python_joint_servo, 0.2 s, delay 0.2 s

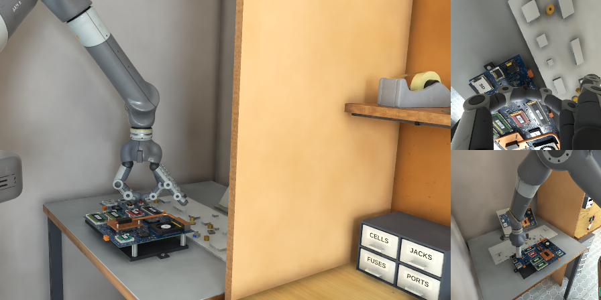R joints -17 43 -30 109 23 43 14, 571 -63 58, 0 0 -100, 51 -86 0, 0, tips 0 -11 156, 30 115 165, 0 8 158, -30 118 163. Torso joints 780. Base. Camera -464 -777 437, 90 40 -18, 41 -91 4
arm.servo_j([-0.299, 0.746, -0.525, 1.905, 0.404, 0.758, 0.242])
arm.gripper.move(0.000)
arm.move_thumb(0.000, -0.011, 0.156)
arm.move_index(0.030, 0.115, 0.165)
arm.move_middle(0.000, 0.008, 0.158)
arm.move_ring(-0.030, 0.118, 0.163)
torso.move(0.780)
base.move(0.000, 0.000, 0.000)

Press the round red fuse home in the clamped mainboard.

arm.servo_j([-0.286, 0.773, -0.509, 1.897, 0.423, 0.740, 0.238])
arm.move_thumb(0.000, -0.012, 0.157)
arm.move_index(0.030, 0.120, 0.160)
arm.move_middle(0.000, 0.008, 0.160)
arm.move_ring(-0.030, 0.122, 0.160)
torso.move(0.779)
